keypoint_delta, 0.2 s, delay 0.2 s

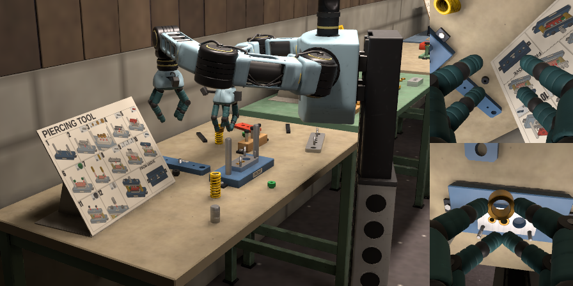R 28 514 1801, -4 100 -8, 46 9 89, 20, tips 19 -18 131, 19 18 131, -19 7 127, -19 -6 127. L -134 420 1601, 1 100 0, -95 1 -31, 34, tips 19 25 131, 19 -25 131, -19 -25 131, -19 25 131. Base. Camera 665, 0 30 95, 100 1 0

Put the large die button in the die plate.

R529501495493501514502498463t500509497i500484494m500498499r500502499 L500500500496500498504500501t500500500i500500500m500500500r500500500 B500500500
